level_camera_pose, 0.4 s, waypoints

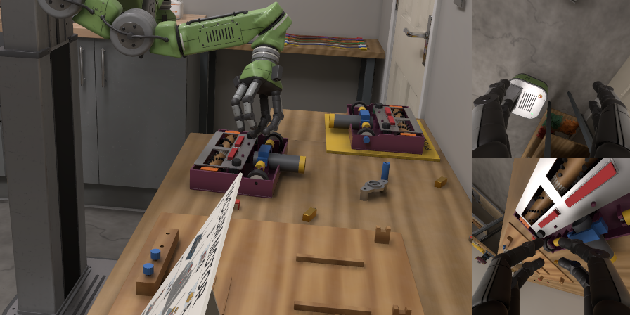R 55 415 1300, -12 79 -60, 73 48 49, 22, tips 18 -19 146, 18 19 145, -18 19 145, -18 -20 145. L -235 439 2175, 0 100 0, 96 0 29, 126, tips 18 74 147, 18 -74 147, -18 -74 147, -18 74 147. Base. Camera 524, 1 35 94, 100 -4 0
R514604575488579440573548549022t500500500i500500500m500500500r500500500 L441610794500600500596500529126t500500500i500500500m500500500r500500500 B500500500

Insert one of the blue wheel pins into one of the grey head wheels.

R504604546488566426525574562027t500498501i500503501m500502501r500498501
